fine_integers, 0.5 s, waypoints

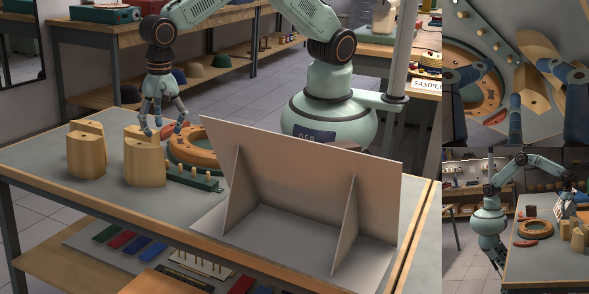R 549 -262 155, -1 0 -100, 28 -96 0, 66, tips 0 -41 146, 35 20 147, -35 20 147. Base. Camera 1463 437 591, -80 -45 -39, -50 87 2
54875,-26216,15534,-31083,-4514,167,6594,0,-4134,14632,3532,2021,14658,-3543,2042,14670,0,0,0

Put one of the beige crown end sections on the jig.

58047,-28807,15832,-31201,3650,144,6588,0,-4142,14629,3541,2021,14651,-3528,2111,14660,-6,-5,0
